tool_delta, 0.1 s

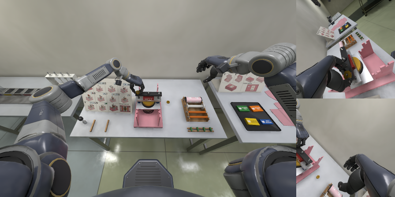R 270 316 392, -6 97 24, -25 -25 93, 49, tips 15 15 124, 21 79 126, 4 79 126, -12 79 122, -27 81 109. L -75 518 463, 0 100 -1, -100 -1 -10, 19, tips 18 -31 124, 25 -66 125, 4 -63 124, -10 -43 56, -22 -42 51. Base. Head 0 52. Camera 1511, 0 79 61, 100 0 0

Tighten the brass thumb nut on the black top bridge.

R499500500500500500501t500500500i500500500m500500500r500501500l500500500 L500500500500500500485t493476491i498513496m501509496r501501500l501501500 B500500500 E499500
